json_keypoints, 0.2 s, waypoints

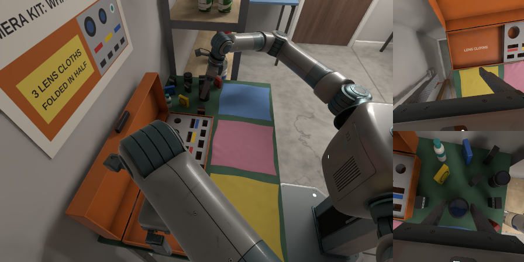R 644 -388 850, 27 0 -96, 0 -100 0, 74. L 622 282 1019, 0 0 -100, 0 -100 0, 128. Base. Camera 535 423 1503, 12 -64 -76, -99 -16 -2
{"right": {"points": [611.5, -387.8, 965.7, 644.2, -341.0, 850.1, 644.3, -435.1, 850.4]}, "left": {"points": [622.0, 282.1, 1139.2, 621.9, 208.2, 1019.2, 621.8, 356.2, 1019.3]}, "base": [0.0, 0.0, 0.000]}

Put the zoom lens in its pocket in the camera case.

{"right": {"points": [610.8, -387.3, 966.5, 643.4, -342.4, 851.0, 643.6, -432.6, 851.2]}, "left": {"points": [621.9, 282.1, 1139.2, 621.9, 208.2, 1019.2, 621.8, 356.2, 1019.2]}, "base": [-0.1, -0.1, 0.000]}
